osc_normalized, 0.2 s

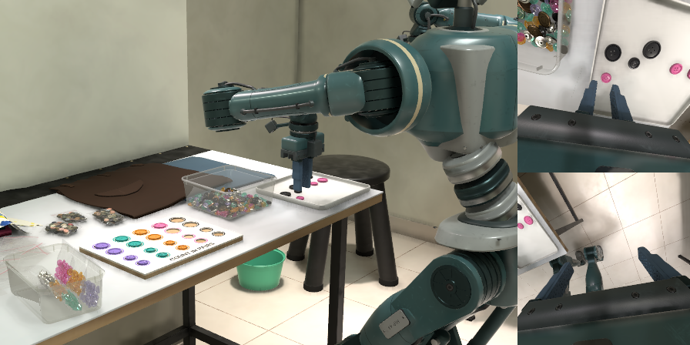R 352 -298 221, 0 0 -100, -5 -100 0, 110. L 385 86 45, 0 0 -100, 14 -99 0, 24. Base. Camera -876 1333 602, 72 -63 -29, -66 -75 1

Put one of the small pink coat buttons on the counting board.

[0.000, 0.000, 0.000, 0.000, 0.000, 0.000, -1.00, 0.030, -0.015, -0.007, 0.000, 0.000, 0.000, 0.57, 0.000, 0.000, 0.000]
